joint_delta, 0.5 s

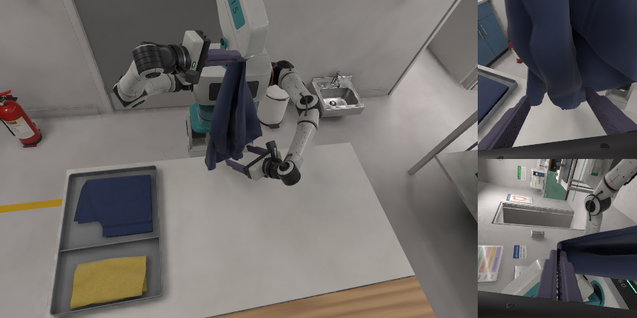R joints 121 29 -59 56 -18 96 -125, 341 -64 674, -39 88 -28, 8 -27 -96, 3. L joints 108 3 -116 42 -8 109 -107, 422 -23 286, -71 -41 -58, -50 87 1, 96. Torso joints 347. Base. Camera 1019 -243 1194, -53 20 -83, 19 98 11

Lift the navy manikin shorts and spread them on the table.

R499501501501501498500497 L503528507617486432498500 B500500500
